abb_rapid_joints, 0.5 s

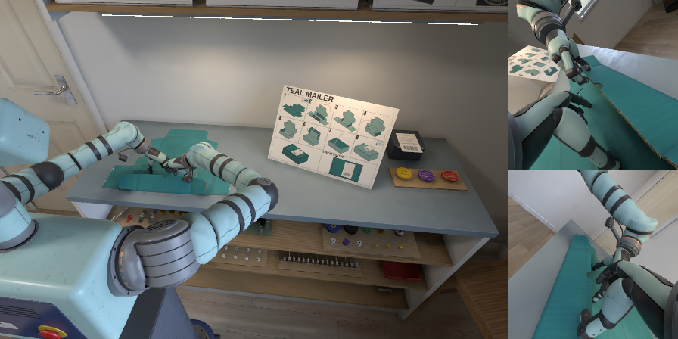R joints 61 45 -64 89 102 -43 -16, 512 -42 40, 7 20 -98, 32 92 21, 32, tips 10 8 92, 13 68 91, 5 37 62. L joints 63 20 -43 52 108 -83 -38, 561 33 11, 0 0 -100, -1 100 0, 62, tips 13 11 102, 15 -90 103, 5 -37 63. Torso joints 279. Base. Camera -190 -430 820, 70 9 -71, 12 -99 -1
T_ROB_R: MoveAbsJ [60.6,44.7,-63.9,89.4,101.6,-43.3,-16.4], vmax, fine, tool0;
T_ROB_R: g_MoveTo 31.6;
T_ROB_R: Set_thumb [10.3,8.4,91.6];
T_ROB_R: Set_index [12.9,68.2,90.8];
T_ROB_R: Set_middle [5.3,36.8,62.2];
T_ROB_L: MoveAbsJ [63.1,20.1,-43.0,52.2,107.7,-83.1,-37.8], vmax, fine, tool0;
T_ROB_L: g_MoveTo 61.8;
T_ROB_L: Set_thumb [12.8,11.1,102.0];
T_ROB_L: Set_index [15.4,-89.8,103.3];
T_ROB_L: Set_middle [5.0,-36.9,62.7];
Set_torso [278.5];
Set_base [0.0,0.0,0.0];

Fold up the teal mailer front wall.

T_ROB_R: MoveAbsJ [57.5,51.6,-64.9,108.7,63.6,-45.3,34.9], vmax, fine, tool0;
T_ROB_R: g_MoveTo 36.3;
T_ROB_R: Set_thumb [8.3,3.2,88.6];
T_ROB_R: Set_index [13.0,68.3,90.8];
T_ROB_R: Set_middle [5.3,36.1,62.3];
T_ROB_L: MoveAbsJ [62.4,19.4,-42.8,50.8,107.5,-82.4,-39.6], vmax, fine, tool0;
T_ROB_L: g_MoveTo 46.9;
T_ROB_L: Set_thumb [16.4,5.8,104.0];
T_ROB_L: Set_index [16.1,-76.4,107.0];
T_ROB_L: Set_middle [5.4,-36.2,62.5];
Set_base [0.1,0.1,0.0];
